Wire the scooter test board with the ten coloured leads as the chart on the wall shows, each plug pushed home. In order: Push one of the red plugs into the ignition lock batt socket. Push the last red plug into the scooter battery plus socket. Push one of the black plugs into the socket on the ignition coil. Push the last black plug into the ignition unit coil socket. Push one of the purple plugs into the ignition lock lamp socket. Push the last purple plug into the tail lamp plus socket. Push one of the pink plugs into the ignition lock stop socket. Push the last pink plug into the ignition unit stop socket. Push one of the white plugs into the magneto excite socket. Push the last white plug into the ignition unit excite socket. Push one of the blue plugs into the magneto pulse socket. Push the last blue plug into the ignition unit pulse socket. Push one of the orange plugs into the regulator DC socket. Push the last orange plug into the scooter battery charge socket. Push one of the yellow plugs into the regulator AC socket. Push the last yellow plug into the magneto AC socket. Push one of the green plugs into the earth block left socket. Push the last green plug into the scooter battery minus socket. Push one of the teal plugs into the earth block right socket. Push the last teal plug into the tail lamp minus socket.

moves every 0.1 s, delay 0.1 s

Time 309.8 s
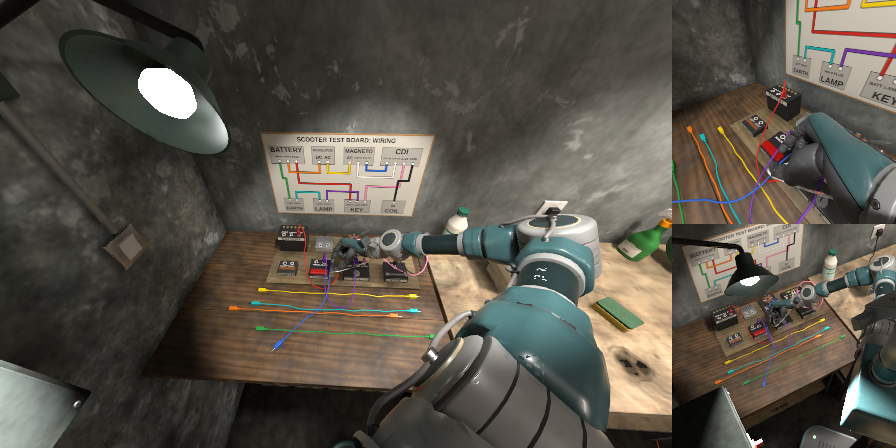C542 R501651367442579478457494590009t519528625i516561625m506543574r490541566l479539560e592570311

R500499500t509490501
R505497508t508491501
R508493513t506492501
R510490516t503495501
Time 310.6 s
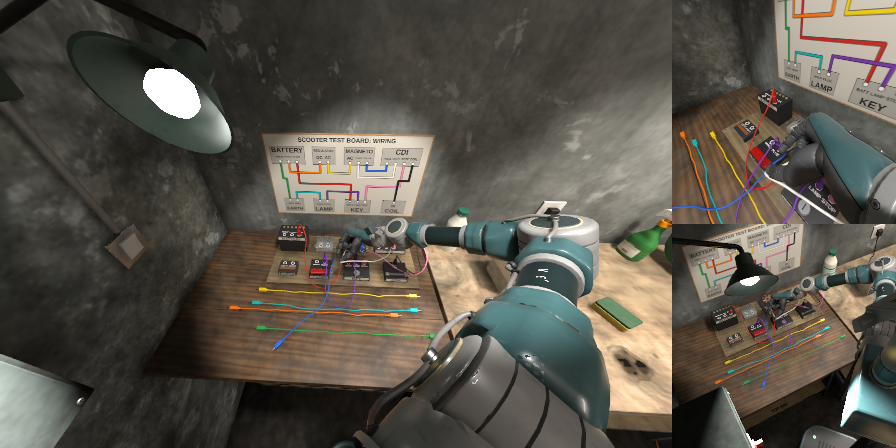C542 R506647376442578477457495590013t521524626i516561625m506543574r490541566l479539560e593570312

Rt495507498
Rt496506499
Rt498503499
hold
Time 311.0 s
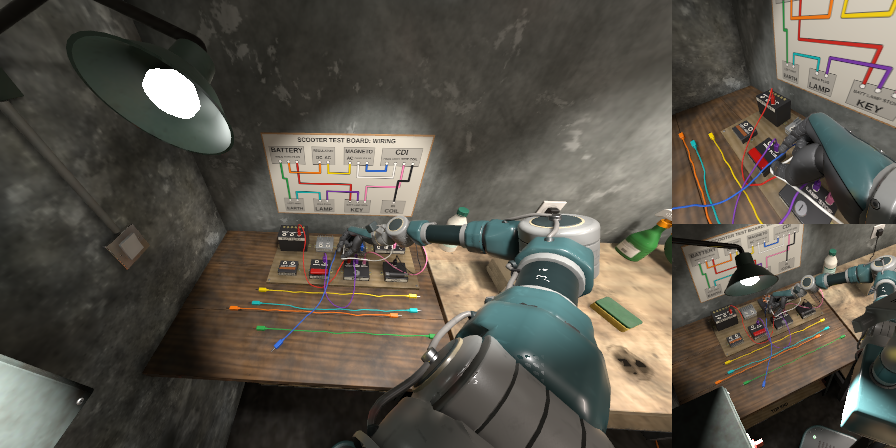C542 R507646376442578477457495590006t516531625i516561625m506543574r490541566l479539560e593570312

hold
R500499500
hold
hold
hold
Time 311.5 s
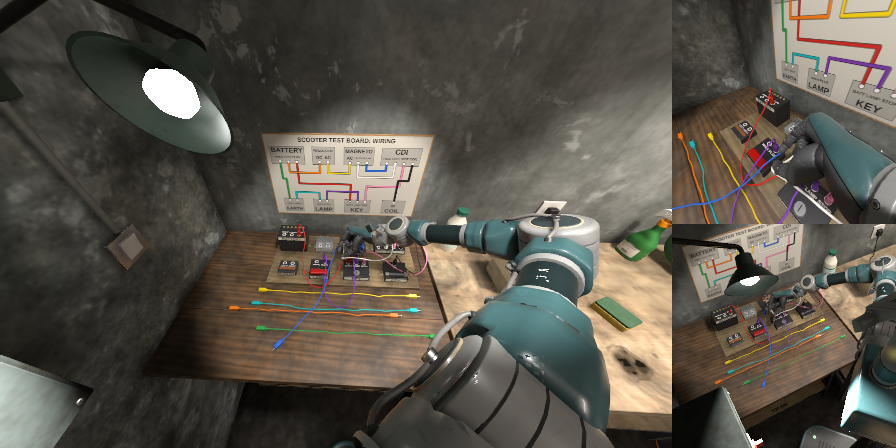C542 R507647377442578477457495590004t515533624i516561625m506543574r490541566l479539560e593570312

R500494499501501495500
R501489500502503491500
R502486501503504490500
R502487500503504490500
